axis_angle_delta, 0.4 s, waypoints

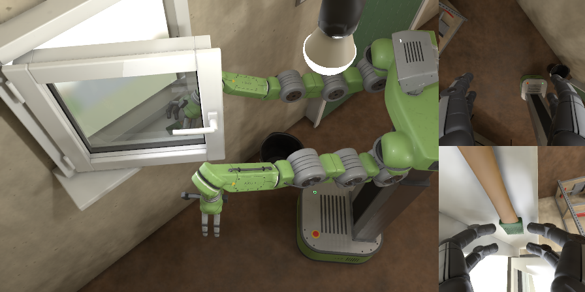R 832 58 1200, 60 30 -74, -47 88 -2, 46, tips 18 -31 130, 18 31 131, -18 31 131, -18 -31 130. L 646 405 1248, 0 0 -100, 0 -100 0, 126, tips 18 74 147, 18 -74 147, -18 -74 147, -18 74 147. Camera 545 872 2526, 7 -48 -87, -100 -9 -3

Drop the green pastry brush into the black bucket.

right position: 0.1 0.1 -1.0; gripper: 4.6; thumb: 0.0 0.0 0.0; index: 0.0 -0.1 0.0; middle: 0.0 -0.1 0.0; ring: 0.0 0.1 0.0
left position: 0.0 0.0 0.0
